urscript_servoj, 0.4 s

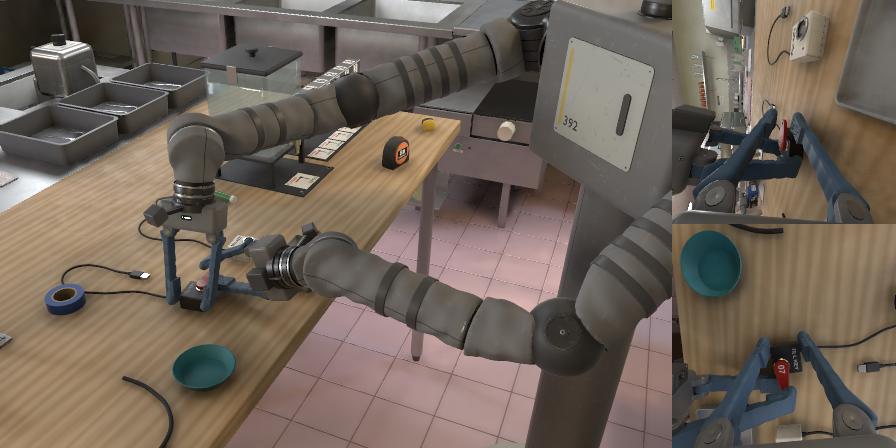R joints 71 15 -60 47 -142 95 -57, 742 -129 28, 18 23 -96, 81 -59 2, 43. L joints 49 7 -62 72 -150 31 -90, 694 -172 36, 60 -71 -37, -24 28 -93, 22. Camera 808 734 663, -30 -80 -51, -94 35 -1
servoj([1.2442, 0.2582, -1.0514, 0.8234, -2.4709, 1.6594, -0.9953]) # right
rq_move(166) # right
servoj([0.8555, 0.1203, -1.0785, 1.2616, -2.6189, 0.5348, -1.5746]) # left
rq_move(209) # left

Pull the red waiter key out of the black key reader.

servoj([1.2407, 0.2588, -1.0501, 0.8241, -2.4706, 1.6553, -0.9947]) # right
rq_move(187) # right
servoj([0.8562, 0.1207, -1.0790, 1.2607, -2.6161, 0.5337, -1.5758]) # left
rq_move(255) # left
